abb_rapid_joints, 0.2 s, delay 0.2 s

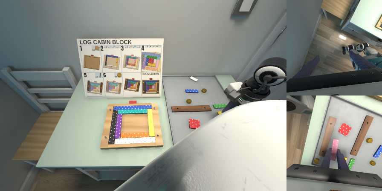R joints 66 127 -92 135 -95 65 -58, 165 -478 64, 1 0 -100, 92 -39 1, 22. L joints 33 120 -10 124 126 -96 25, 259 402 307, 0 0 -100, 0 -100 0, 128. Torso joints 358. Base. Head -34 48. Camera 135 -44 525, 55 -38 -74, -56 -83 0
T_ROB_R: MoveAbsJ [65.7,127.3,-91.6,135.5,-95.2,64.5,-57.8], vmax, fine, tool0;
T_ROB_R: g_MoveTo 22.3;
T_ROB_L: MoveAbsJ [33.3,120.4,-9.9,124.1,125.9,-96.1,24.6], vmax, fine, tool0;
T_ROB_L: g_MoveTo 128.0;
Set_torso [357.7];
Set_base [0.0,0.0,0.0];
Set_head [-34.3,48.0];

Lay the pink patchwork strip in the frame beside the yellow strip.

T_ROB_R: MoveAbsJ [64.9,115.2,-82.5,137.7,-94.5,72.0,-60.2], vmax, fine, tool0;
T_ROB_R: g_MoveTo 0.3;
T_ROB_L: MoveAbsJ [33.3,120.4,-9.8,124.0,126.0,-96.2,24.5], vmax, fine, tool0;
